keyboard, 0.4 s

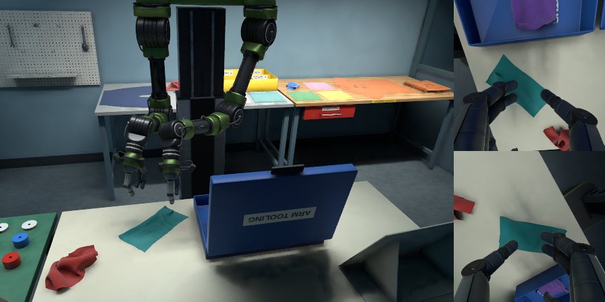R -319 697 1073, 0 100 0, 30 0 95, 36, tips 0 -27 146, 12 26 146, -12 27 147. L -175 698 1032, 0 100 0, 3 0 -100, 36, tips 0 27 145, 12 -26 147, -12 -26 147. Base. Camera 864, 1 44 90, 100 -3 0

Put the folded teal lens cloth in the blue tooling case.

R> d5 f15 w1 e2 l1 x5 thumb 0 2 0 index 0 -2 -1 middle 0 -3 0 L> a7 f15 e5 x5 thumb 0 -1 0 index 0 3 0 middle 0 3 0
